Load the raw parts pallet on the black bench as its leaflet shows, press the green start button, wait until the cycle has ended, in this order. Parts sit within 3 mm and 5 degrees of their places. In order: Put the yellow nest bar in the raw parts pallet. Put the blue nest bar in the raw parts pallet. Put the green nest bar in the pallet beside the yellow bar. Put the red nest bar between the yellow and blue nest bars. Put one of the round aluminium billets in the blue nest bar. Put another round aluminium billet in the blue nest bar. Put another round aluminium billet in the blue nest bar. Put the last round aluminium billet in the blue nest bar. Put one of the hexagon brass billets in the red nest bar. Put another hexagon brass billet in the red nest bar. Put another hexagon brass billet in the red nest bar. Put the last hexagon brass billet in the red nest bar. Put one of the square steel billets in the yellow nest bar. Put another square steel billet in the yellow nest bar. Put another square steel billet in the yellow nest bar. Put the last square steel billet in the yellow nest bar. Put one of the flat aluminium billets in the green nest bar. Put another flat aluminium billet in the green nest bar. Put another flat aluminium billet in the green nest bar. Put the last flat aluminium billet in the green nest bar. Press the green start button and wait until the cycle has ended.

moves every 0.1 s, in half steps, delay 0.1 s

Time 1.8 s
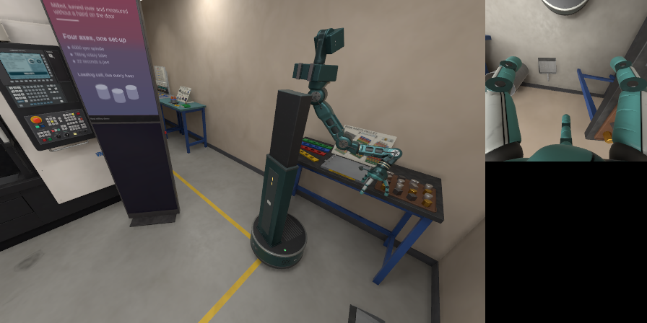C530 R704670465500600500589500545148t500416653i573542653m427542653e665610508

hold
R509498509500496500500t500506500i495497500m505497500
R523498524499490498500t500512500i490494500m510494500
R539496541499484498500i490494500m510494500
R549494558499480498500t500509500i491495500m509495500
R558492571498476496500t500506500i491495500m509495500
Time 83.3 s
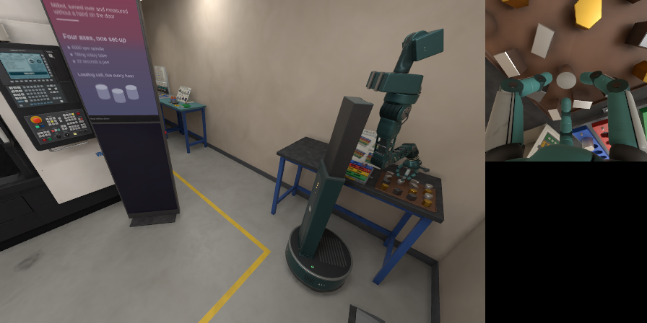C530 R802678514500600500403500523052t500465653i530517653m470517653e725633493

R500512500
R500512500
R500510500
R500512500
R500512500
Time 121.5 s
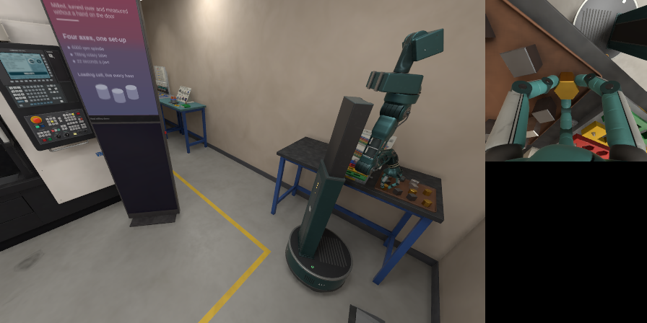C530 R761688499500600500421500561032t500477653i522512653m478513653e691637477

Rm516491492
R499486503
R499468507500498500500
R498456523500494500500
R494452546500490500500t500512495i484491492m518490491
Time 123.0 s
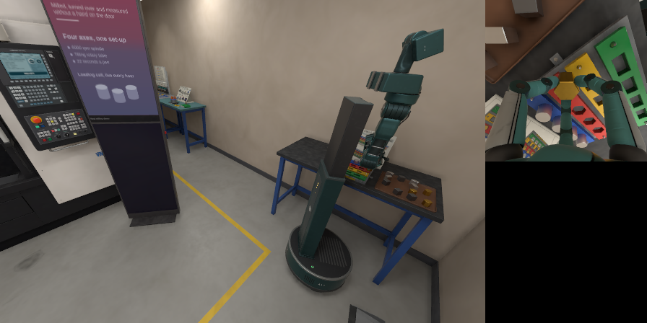C530 R755675544500600499406500533030t500477651i521512651m480512652e707636495

R489508555503488501500
R494516532
R498512514500496500500
R500504504
hold
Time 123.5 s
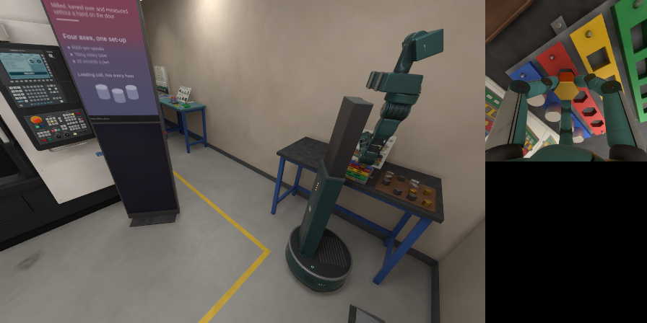C530 R753678557500600499403500525030t500477651i521512651m480512652e709635503

hold
hold
R499500498502502499500
R501506497
R501510497
R502510499
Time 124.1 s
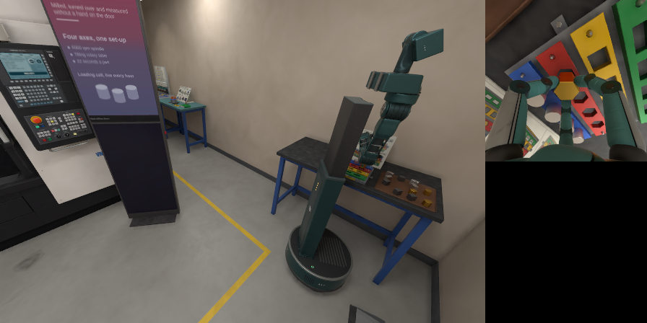C530 R753678557500600500403500525030t500477651i521512651m480512652e709635502

R500508500
R500508500
R500510500
R500510500
R499510498
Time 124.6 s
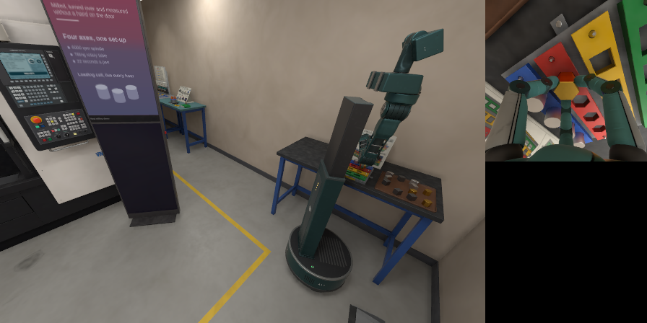C530 R753682557500600500403500525030t500477651i521512651m480512652e709635502

R499508498
R500506500
R500502500
R500500500
hold
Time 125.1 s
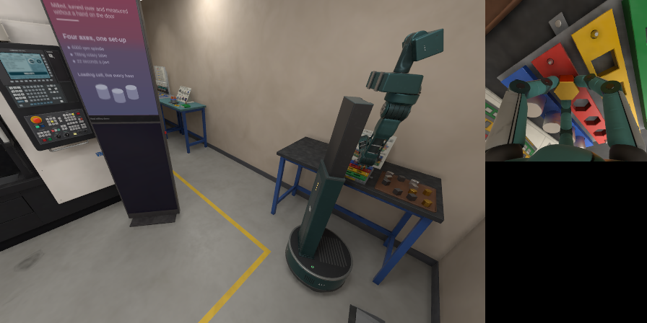C530 R753684557500600500403500525030t500477651i521512651m480512652e709635502

hold
Rt500510496i486492493m514492493
Rt500502499i498499499m503498499
Rt500499500i501500500m499500500
Rt500499500i501501500m499501500
Rt500498500i501501500m499501500
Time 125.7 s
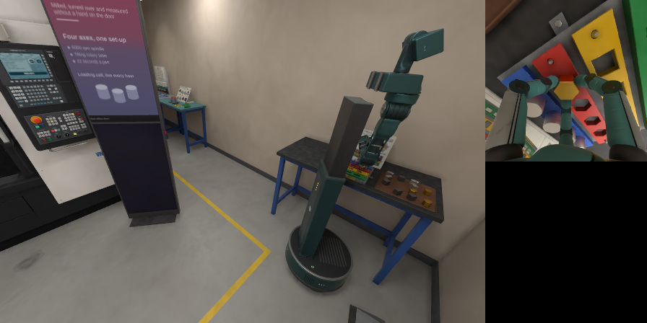C530 R753684557500600500403500525035t500475652i523513652m477513652e709635502

Rt500498500i502501500m498501500
Rt500494500i505503500m495503500
hold
Rt500495500
Rm498501500
Rt500499501
hold
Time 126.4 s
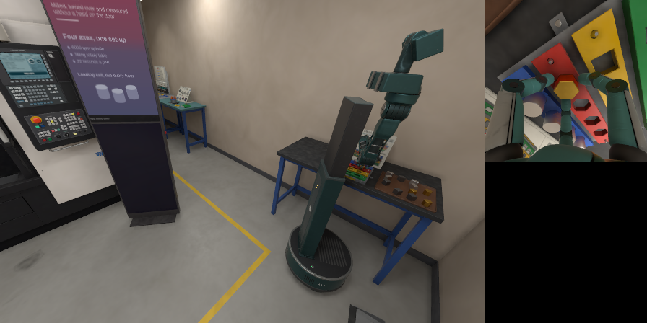C530 R753684557500600500403500525047t500468652i528516652m472516652e709635502

R500490500
R500468500
R504454496500502500500
R512460483
R525474465498506501500
R539486444498508501500
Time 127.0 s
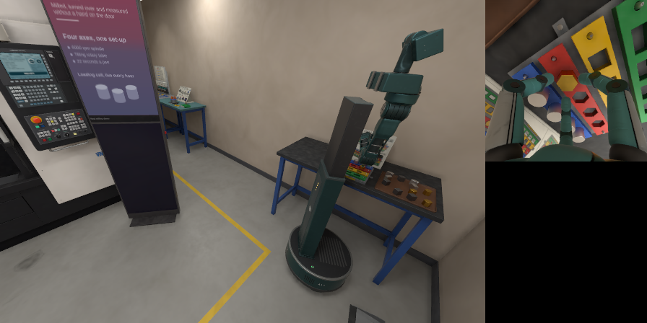C530 R754676555500600500403500526047t500468653i528516652m472516652e709635502

R549496428500510500500
R559502417500512500500
R562504410500512500500
R563506408500512500500
R566506409499512498500
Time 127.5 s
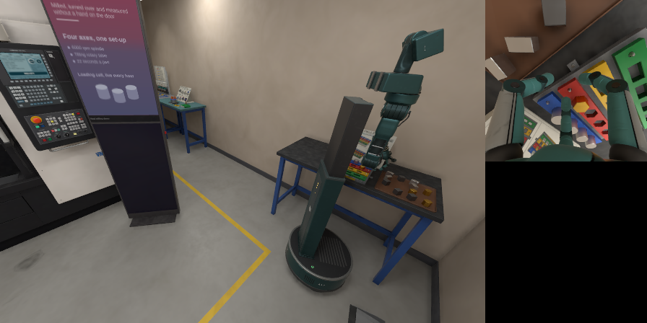C530 R767675536499600500406499535047t500468653i528516652m472516652e710636494

R564506409499514498500
R564506409497514499500
R566508409497512499500
R566506409499512498500
R566506409499514498500
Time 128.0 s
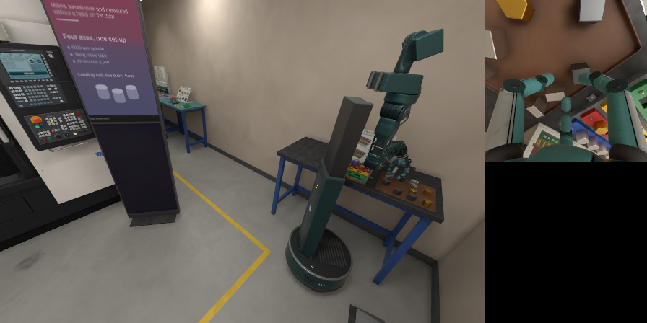C530 R786677509499600500411499546047t500468653i528516652m472516652e714636489

R561506413499512498500
R555506423499510498500
R545504439499510498500
R533504454
R520504470497504499500
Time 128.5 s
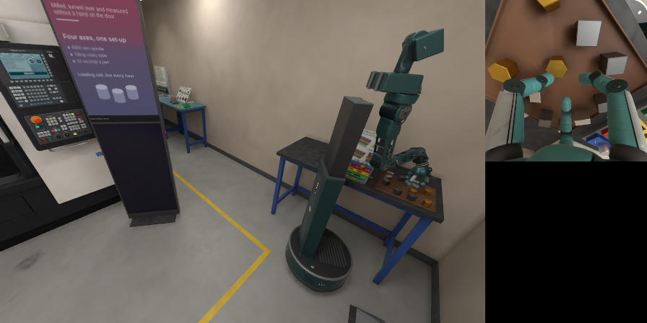C530 R799679490499600501416499555047t500468653i528516652m472516652e722635487

R509502487
hold
R500500500
hold
R500502500
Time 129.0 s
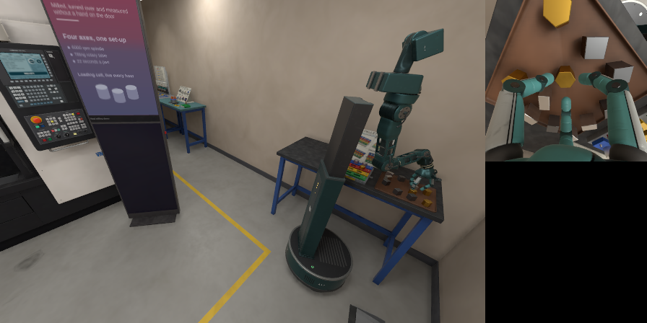C530 R802679486499600499417500556047t500468653i528516652m472516652e724634486

R503506501502498499500
R504508503502496499500
R501510502
R501512502
R500512500
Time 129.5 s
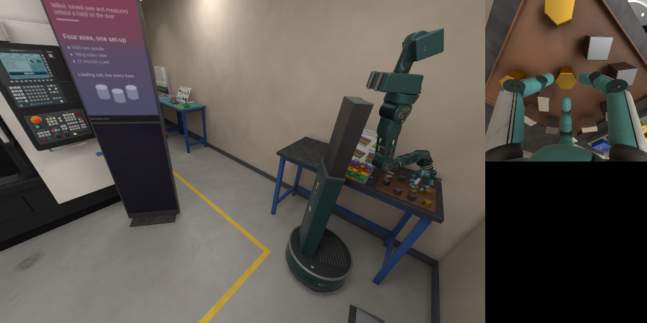C530 R802681487500600500416500555047t500468653i528516652m472516652e724634486

R500512500
R500512500
R500510500
R500510500
R500512500
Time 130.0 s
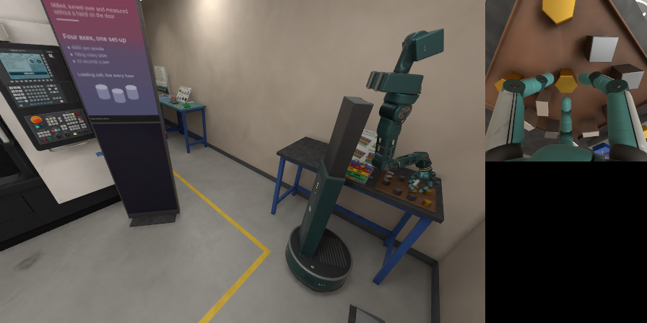C530 R802684487500600500416500555047t500468653i528516652m472516652e723634486

R500512500
R500512500
R500512500
R500512500
R500508500
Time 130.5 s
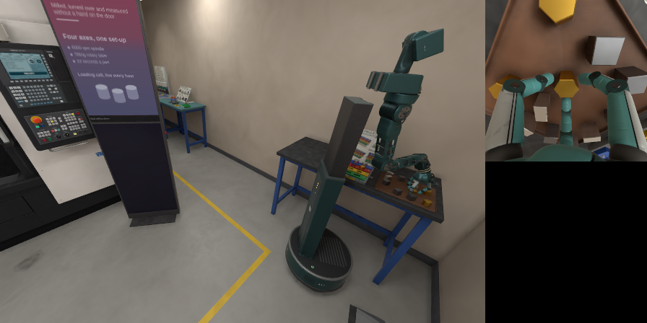C530 R802687487500600500416500555047t500468653i528516652m472516652e723635486

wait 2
Rt500501500
Rt500507500i496498501m505497500
Rt500512500i491495501m510494500
Rt500513500i490494500m510494500
Rt500506500i490494500m509495500
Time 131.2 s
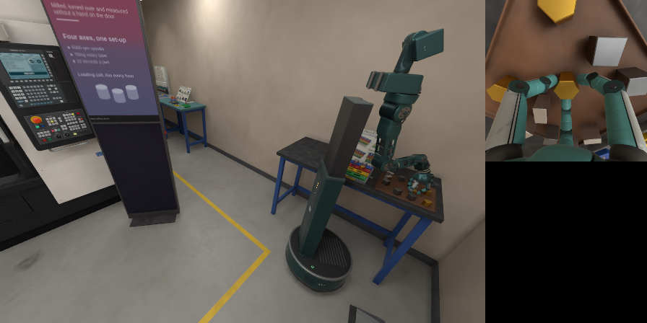C530 R803688487500600500416500555033t500477654i522513653m479512653e723635486

Rt500505497i494497497m505497497
Rt500512493i485491491m514492491
Rt500520489i477487485m522487485
Ri477486486m523487486
R498486501
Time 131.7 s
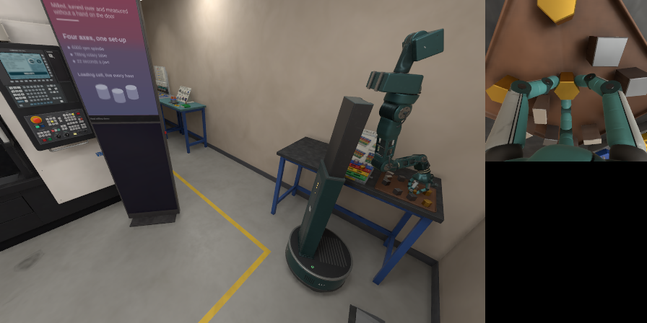C530 R802688487500600500416500555030t500478652i521512652m480512652e723635486

R496466502
R484448508500498500500m522487488
R466438517500496500500
R442444531500494500500
R424456545500492500500
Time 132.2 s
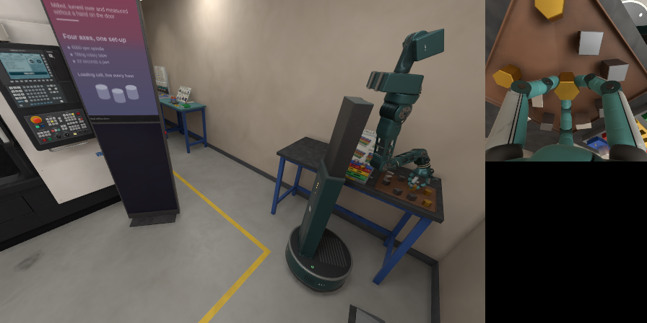C530 R798678489500600500415500553030t500478652i521512652m480512652e720635486

R413474555500490500500
R412484560500490500500
R414492566501490502500
R419494570501490502500
R423494574501490502500
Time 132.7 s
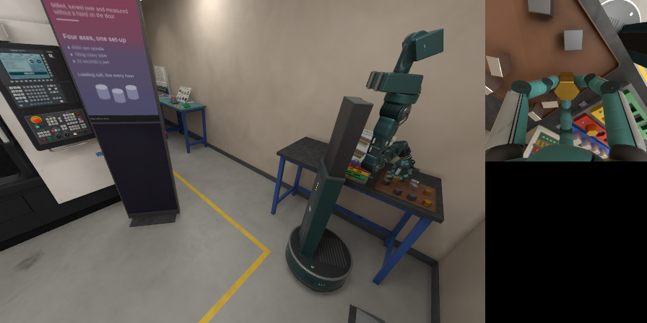C530 R775672505501600500411501545030t500478652i521512652m480512652e705637485

R428494579501492502500
R431494584501492502500
R434494587501490502500
R440494591501490502500
R447494594501490502500
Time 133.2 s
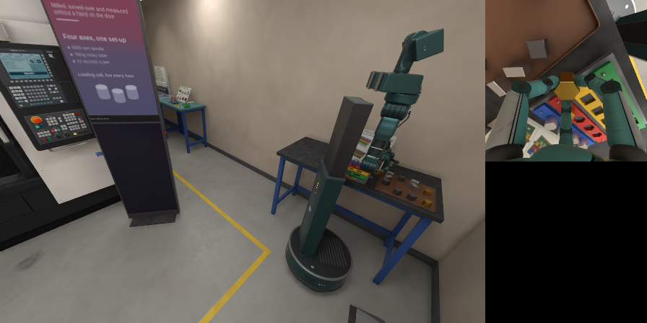C530 R757671527501600500407501538030t500478652i521512652m480512652e702638485

R450494597501490502500
R454494599501490502500
R460498603501490502500
R465502605503490501500
R472510595503492501500
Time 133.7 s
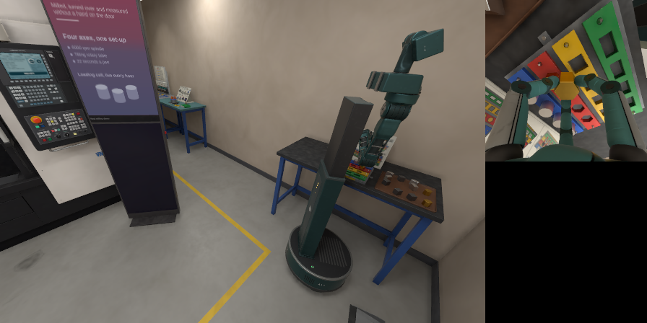C530 R745670553500600500404500529030t500478652i521512652m480512652e706636498

R479520578500494500500
R487528554500496500500
R494530528
R497522508503498501500
R500508500
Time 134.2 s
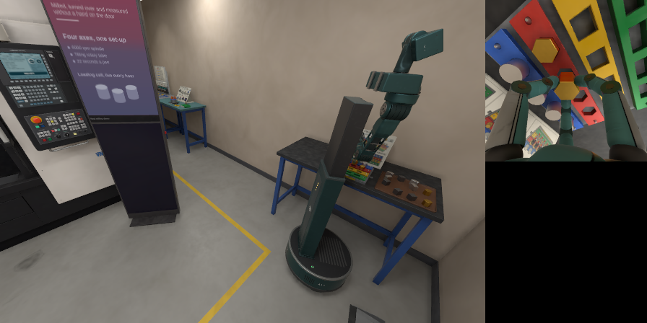C530 R741677568500600499403500525030t500478652i521512652m480512652e707633510

hold
hold
hold
R500502500
R500506500498500501500
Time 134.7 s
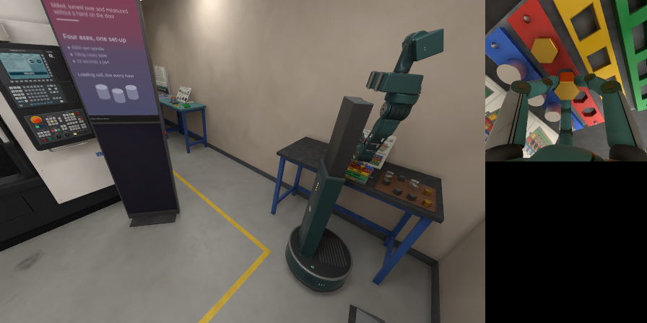C530 R741678568500600500403500524030t500478652i521512652m480512652e707633509

R502508499
R503508501497500499500
R501508502
R501508502
R500510500
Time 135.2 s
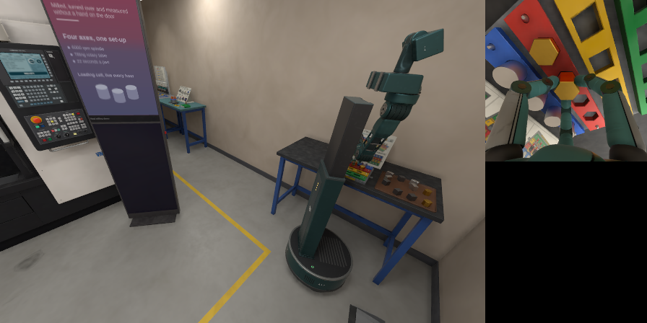C530 R742681568500600498403501524030t500478652i521512652m480512652e707633510

R499510498
R499508498
R500508500
R500508500
R500504500
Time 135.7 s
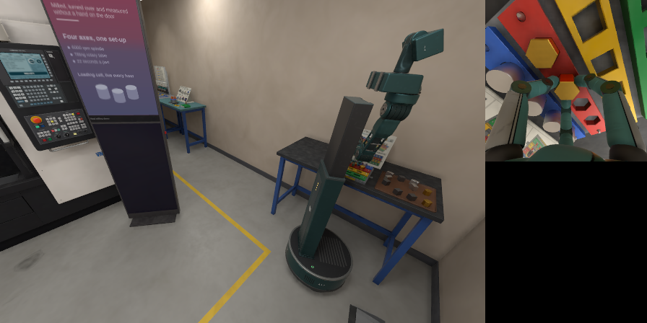C530 R741684568500600498403501524030t500478652i521512652m480512652e707633510

hold
hold
R499500498t500514494i483489491m516490492
Rt500505498i494496497m506496497
Rt500499500i501500500m499500500
Rt500499500
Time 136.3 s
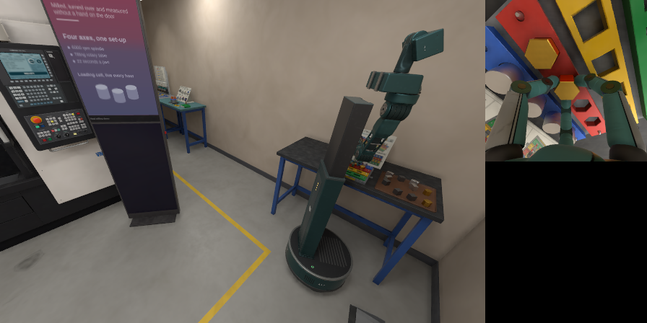C530 R741684568500600499403501524032t500477652i522513652m479512652e707633509

Rt500498500i501501500m499501500
R500500500t500498500i502501500m498501500
Rt500494500i505503500m495503500
Rt500493500i506503500m494504500
Ri504502500m496503500
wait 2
